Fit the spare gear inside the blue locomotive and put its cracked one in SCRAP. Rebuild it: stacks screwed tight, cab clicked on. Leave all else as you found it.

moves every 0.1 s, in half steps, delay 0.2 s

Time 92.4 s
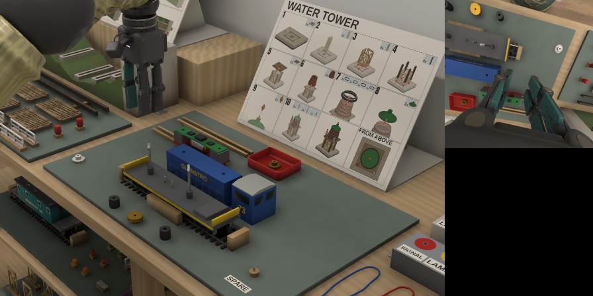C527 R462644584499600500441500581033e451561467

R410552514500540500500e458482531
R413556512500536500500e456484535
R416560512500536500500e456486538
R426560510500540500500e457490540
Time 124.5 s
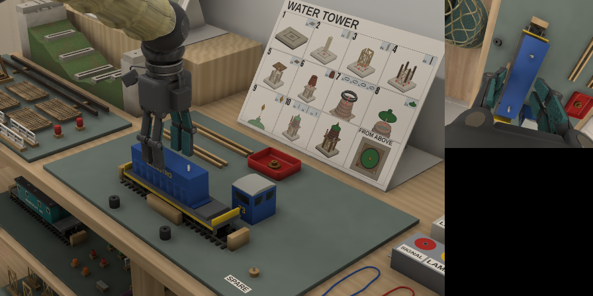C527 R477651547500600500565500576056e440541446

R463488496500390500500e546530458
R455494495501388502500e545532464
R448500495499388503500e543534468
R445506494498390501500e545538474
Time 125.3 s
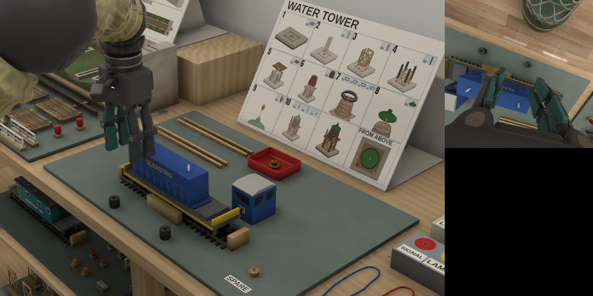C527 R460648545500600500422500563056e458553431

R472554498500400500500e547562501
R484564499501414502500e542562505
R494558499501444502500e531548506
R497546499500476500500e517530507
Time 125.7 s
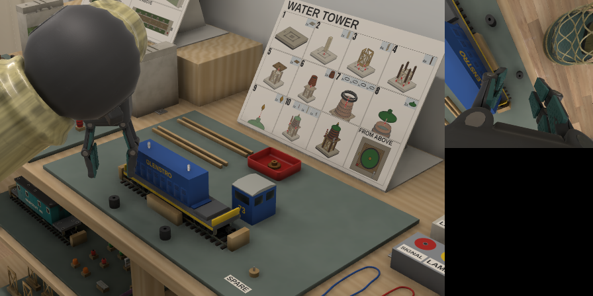C527 R452658545500600499400500490056e468566430

R497526499
hold
hold
R500498500500500500472
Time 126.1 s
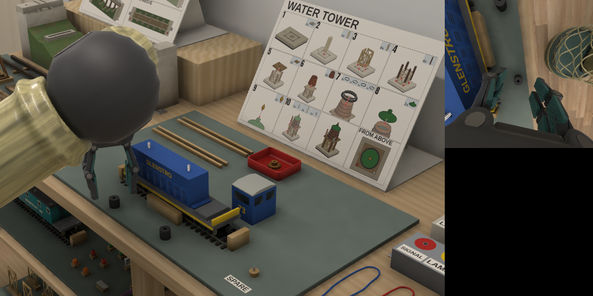C527 R452667545500600499404500472056e473573432

hold
R500500500
hold
hold
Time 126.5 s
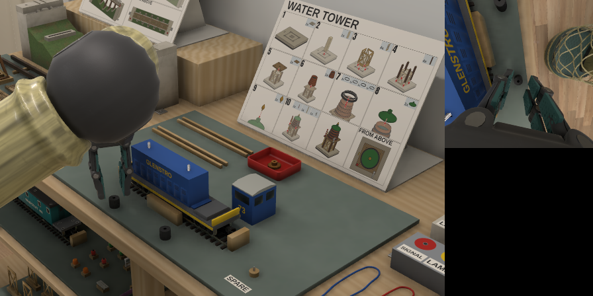C527 R452666544500600500404500472027e473573432

R499510503
R499526503500502500500
R501534502
R500530500
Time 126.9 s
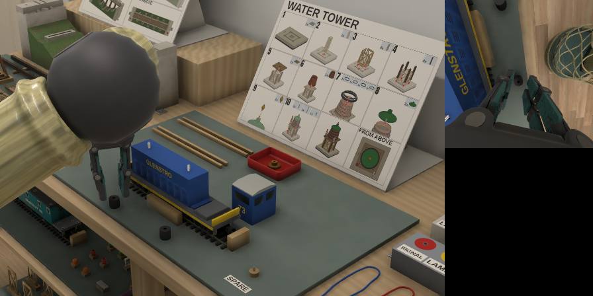C527 R452668545500600500404500473028e473573432

R500518500
R498508501
hold
hold
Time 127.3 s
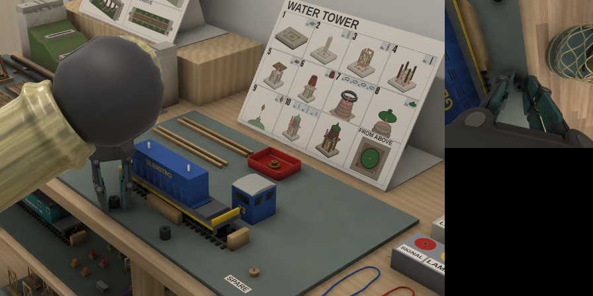C527 R452674545500600499404500473028e473575434

R500498500500500500472
hold
R500500500
hold
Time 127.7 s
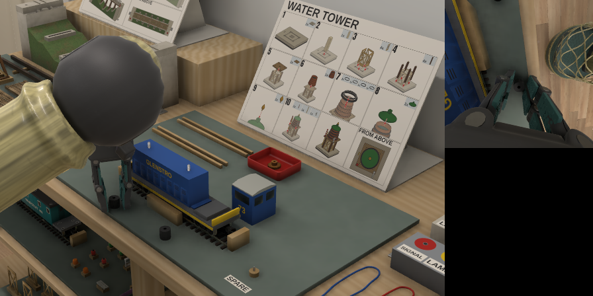C527 R452674545500600500404500473021e473575434

hold
R500486500500492500500e503504493
R500464500500480500500e504502488
R504438502500454500500e505502482
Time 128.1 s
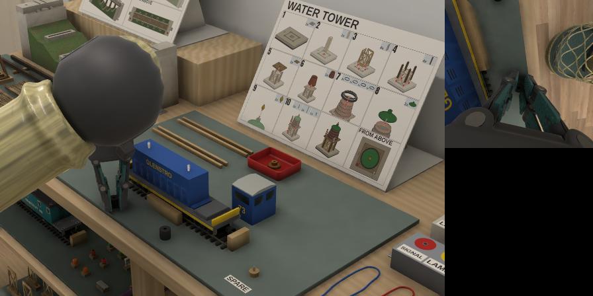C527 R452673545500600499404500472014e473575434

R507416507500424500500e507506483
R514414512498406501500e509514489
R516422516498400501500e510518498
R521434520500398500500e512524504
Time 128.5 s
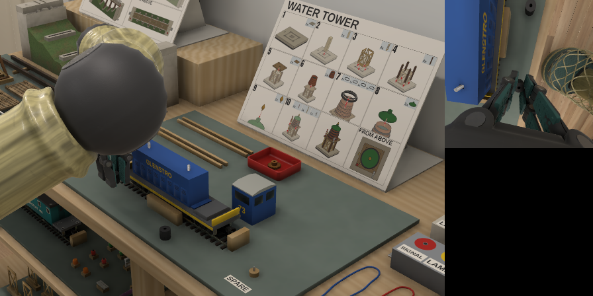C527 R453659546500600500424500435014e475576430

R525444522501400502500e514528510
R528456522500400500500e515532514
R529466524500398500500e514534520
R526474523500398500500e513536522
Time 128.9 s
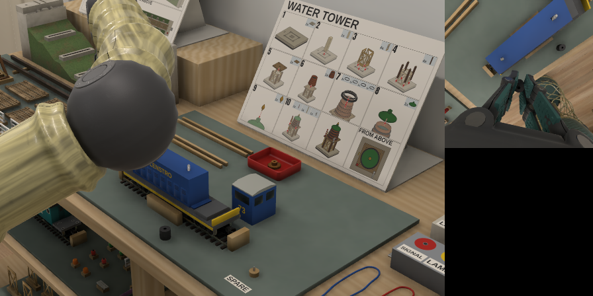C527 R458645550500600500488500401014e477580431

R523482523500400500500e512536521
R521490520500400500500e512538521
R519496516500398500500e513538518
R514502512500404500500e512536514
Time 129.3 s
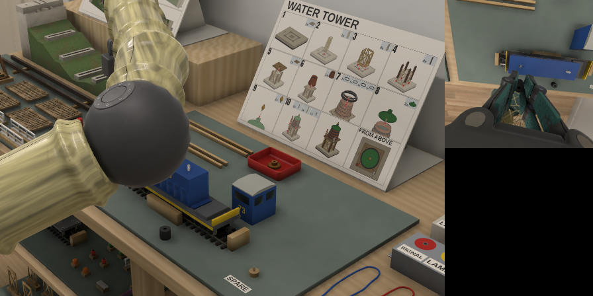C527 R464640555500600500560500420014e480588435

R508506509500420500500e510530510
R503506505500442500500e506520505
R500504500500468500500
R500500500500486500500
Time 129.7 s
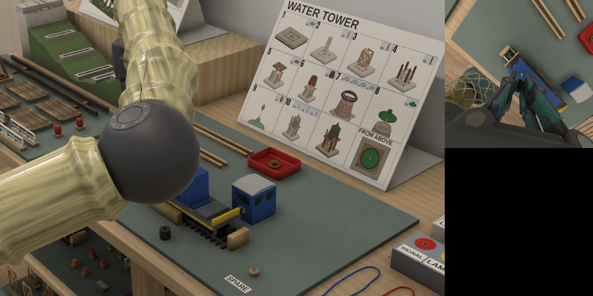C527 R466640557500600500596500473014e482596438

hold
hold
hold
R500502500
R502508503
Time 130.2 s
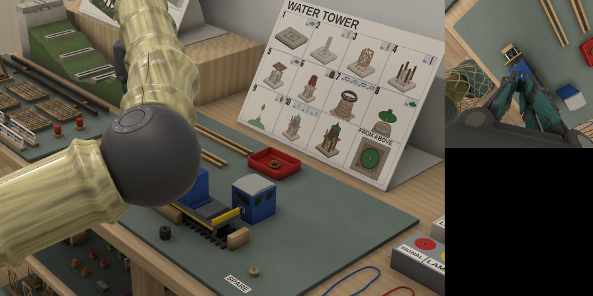C527 R467640557500600500598500483014e483597439

R503510505
R503510505
R505510504
R505510504
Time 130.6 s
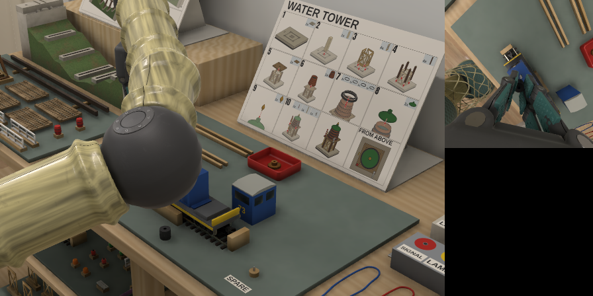C527 R467642558500600500598500483014e483597439

R505510504
R502510503
R500510500
R499510498e505512497
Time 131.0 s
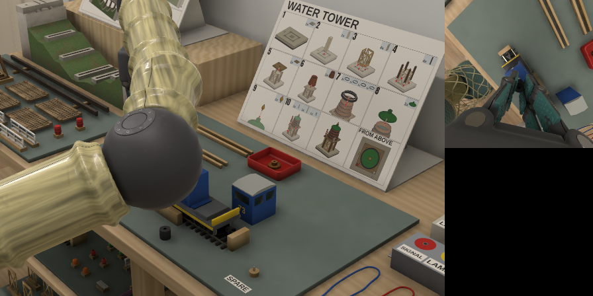C527 R468644559500600500598500482014e483598440

R500510500
R500512500
R498512501
R498512501
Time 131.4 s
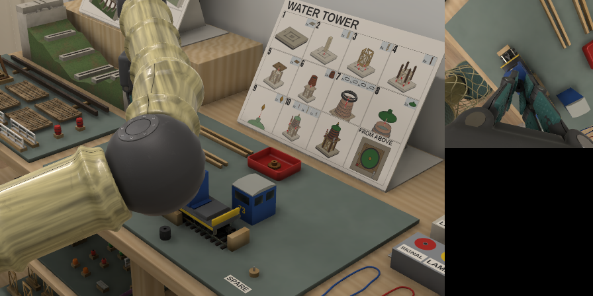C527 R468646558500600500598500482014e484600440

R500510500
R500512500
R500510500
hold
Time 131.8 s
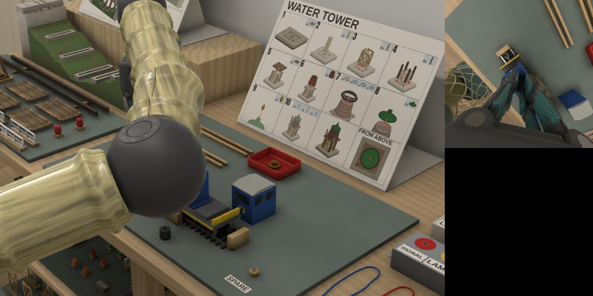C527 R468649558500600499598500482014e484601440

R500500500
hold
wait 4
R498500501502544499500
R498500501502588499500e492474496
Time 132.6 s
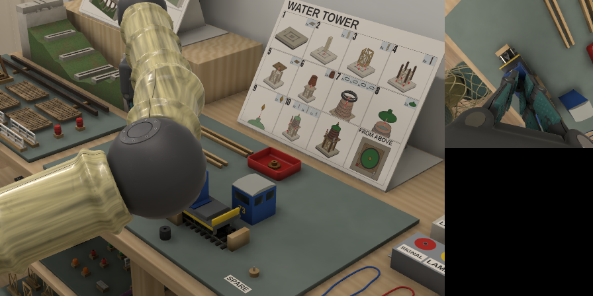C527 R468650558500600499598500482014e484601440

R498500501502606499500
R498500501500606500500e489468498
R498500501501606497500e489470498
R498500501501608497500
